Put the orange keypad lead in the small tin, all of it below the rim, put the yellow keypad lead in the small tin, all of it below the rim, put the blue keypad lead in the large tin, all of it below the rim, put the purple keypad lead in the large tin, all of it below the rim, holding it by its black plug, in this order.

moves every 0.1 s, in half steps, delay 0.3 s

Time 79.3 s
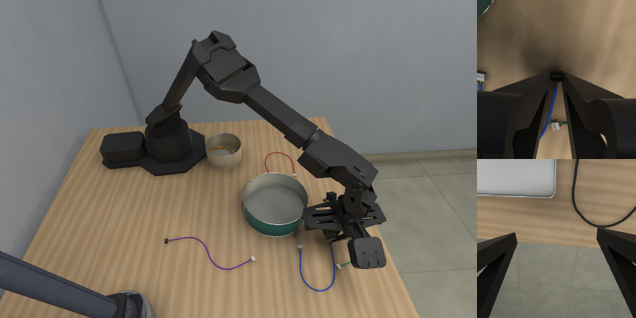C545 R561595182498600500486500599066 L547637326498600506600502508008

L488320505500500491500
L485328515504500493500
L481340526504500493500
L474362547507498495500
L465384568507498495500
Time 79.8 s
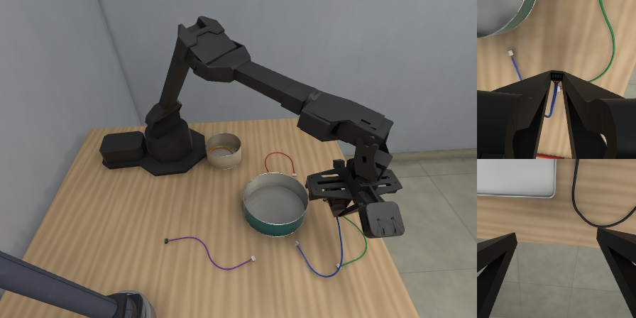C545 R561595182498600500486500599066 L545612328499600508600500508008

L457412586510498494500
L451436601509498496500
L447458605509500496500
L444470602509500496500
L450476591507500495500
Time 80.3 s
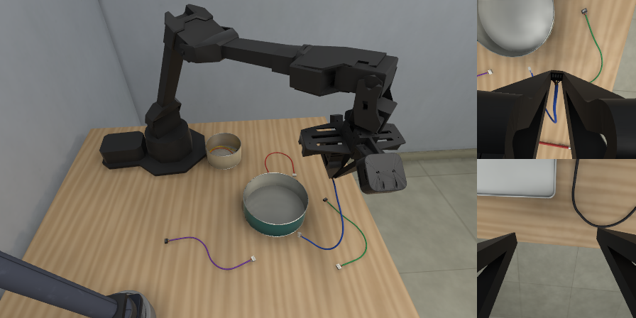C545 R561595182498600499486500599066 L539594338498599516600500509008

L459480575505500496500
L473482558
L483482543500500496500
L492482527
hold
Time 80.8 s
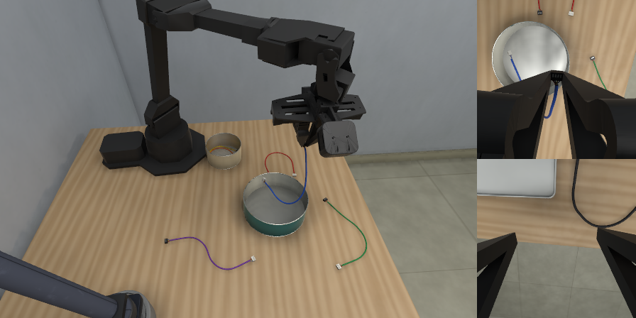C545 R561595182498600499486500599066 L529592355497597523600501509008

hold
L499480506
hold
hold
hold
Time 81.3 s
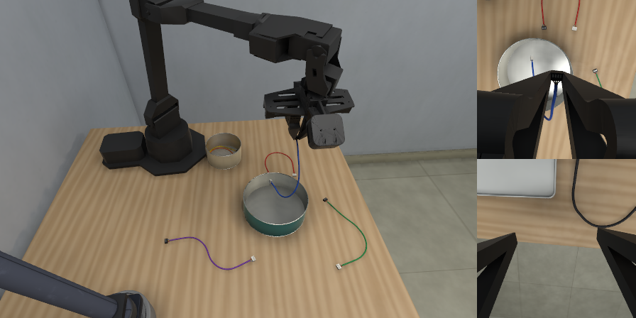C545 R561595182498600500486500599066 L528593359497597525600501509008

hold
hold
hold
hold
hold
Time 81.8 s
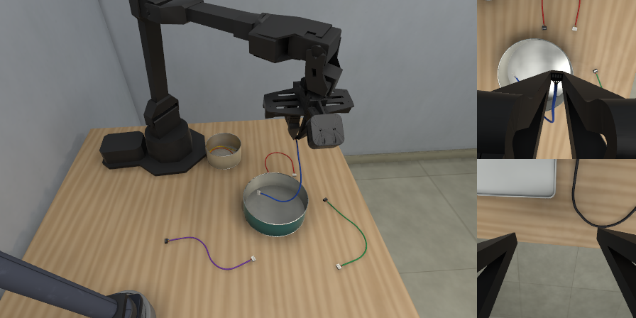C545 R561595182498600499486500599066 L528593359497597525600501509008

hold
hold
hold
hold
hold
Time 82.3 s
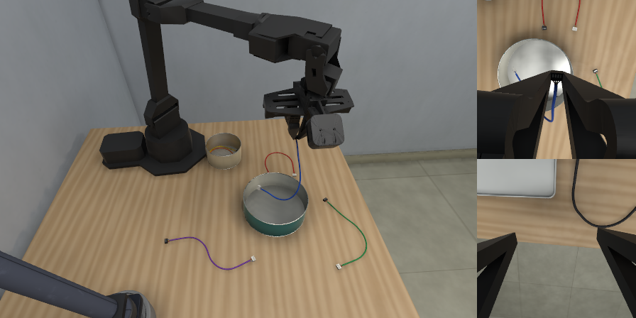C545 R561595182498600499486500599066 L528593359497597525600501509008

hold
hold
hold
hold
L501490498
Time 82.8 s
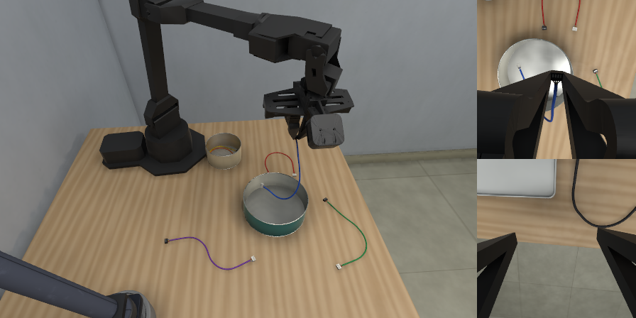C545 R561595182498600499486500599066 L528593359497597525600501509008

L503502495
L502522501
L500540509498498495500
L492558518
L484568525
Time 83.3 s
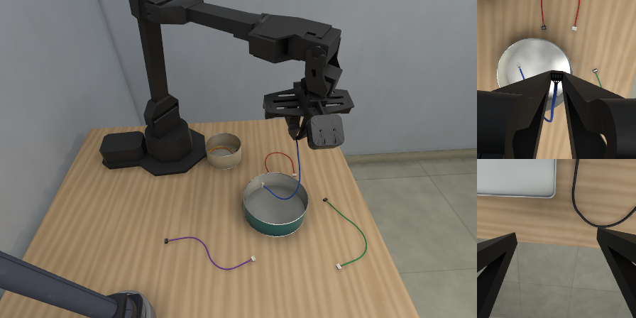C545 R561595182498600499486500599066 L528594359498597524600500509008

L477568526497500496500
L472566521
L472566510496502495500
L473568495
L478566479497502496500
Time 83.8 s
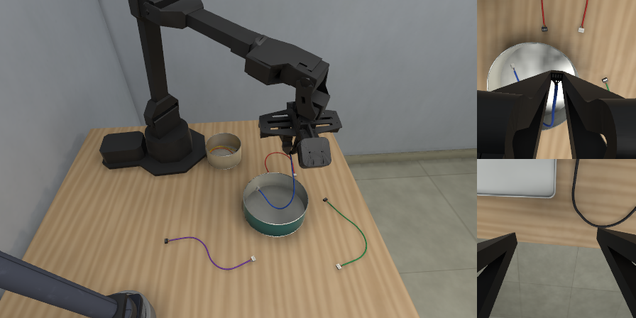C545 R561595182498600499486500599066 L525609362497597525600501508008

L482566467
L489570466
L496570470
L498566474
L499560477
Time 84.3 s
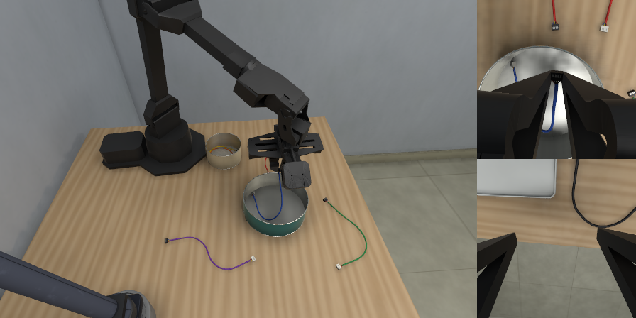C545 R561595182498600499486500599066 L520623360498597524600500508008

L500548479
L501532485
L503516490
hold
L501500494
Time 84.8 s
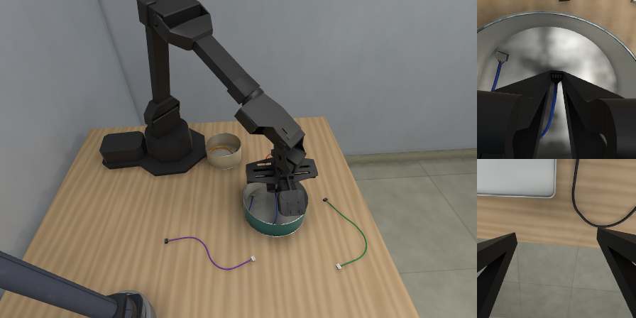C545 R561595182498600499486500599066 L520636356498597524600501508008

hold
hold
hold
hold
hold
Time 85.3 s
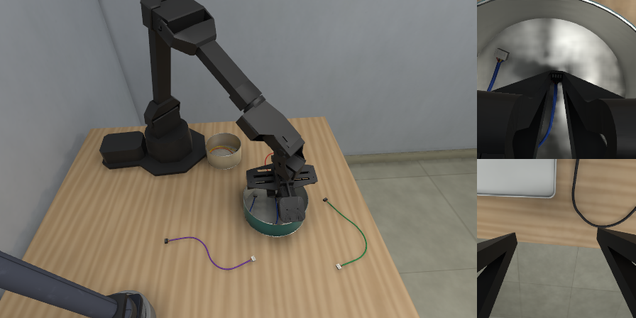C545 R561595182498600499486500599066 L520638356498597524600501508008

hold
hold
hold
hold
hold
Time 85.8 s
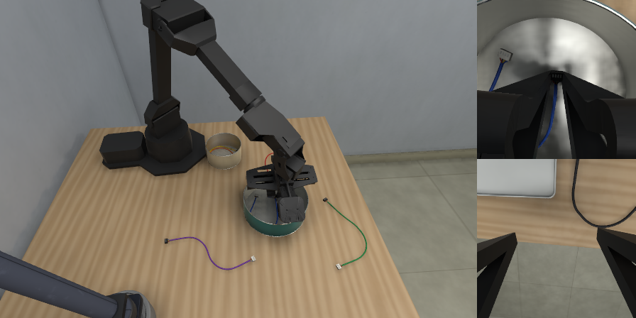C545 R561595182498600499486500599066 L520638356498597524600501508008

hold
L500494496499500497510
L500494496499500497508
hold
hold
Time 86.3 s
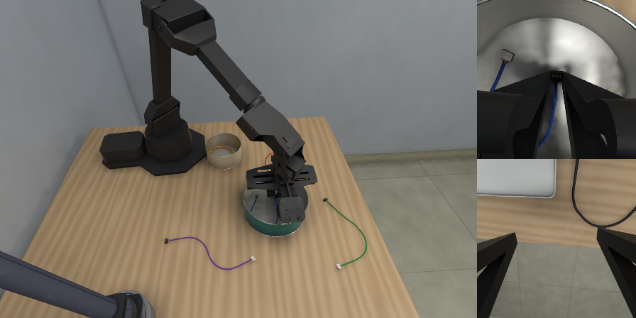C545 R561595182498600499486500599066 L520638356498597524600501508012

hold
hold
hold
L505476491497502496500
L505458487496502495500
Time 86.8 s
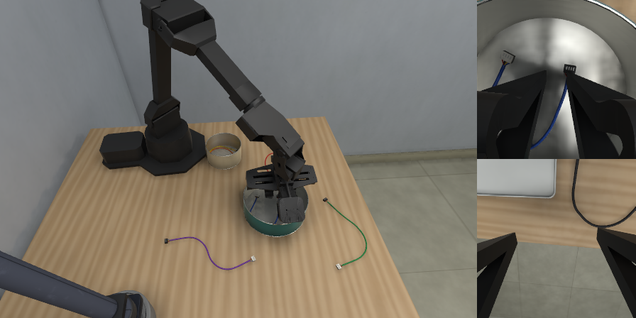C545 R561595182498600499486500599066 L520638356498597524600500508016

L507426483
L506394476492506493500
L488382468489514499500
L461390463488526505503
L426424452482544515500
L396458445479558522500
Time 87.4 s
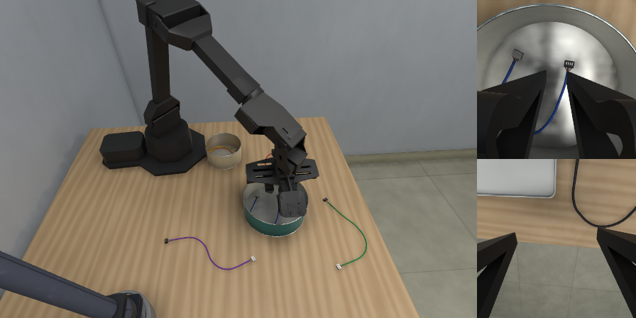C545 R561595182498600499486500599066 L519629355497597524600502506016

L373486444475570529500
L360500448474574531505
L358504447469576531500
L362506447466576529500
L368508446462576527500
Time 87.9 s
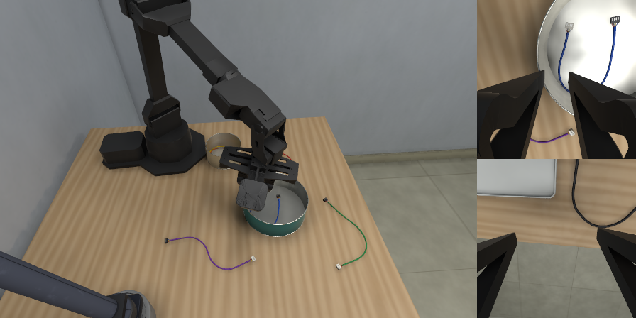C545 R561595182498600499486500599066 L500622346487598516593517467021

L375510445461576526503
L382514445459574525500
L387518447459572525500
L398518453458566523500
L406518460462560520500
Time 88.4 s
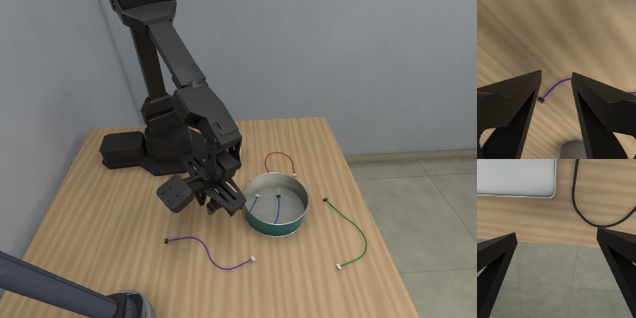C545 R561595182498600499486500599066 L475627336472596505558521421024

L426516469469544515500
L445512476478530511500
L467506484487516507500
L482502490
hold
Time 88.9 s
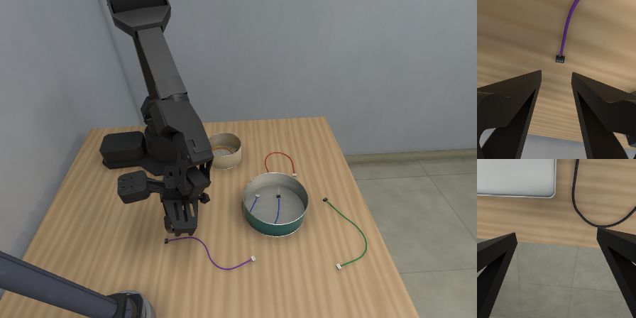C545 R561595182498600499486500599066 L458630330460592496521505402024

hold
L496500498
L496506498498502499500
L494516499498504499500
L492526498
L490534497497504501500
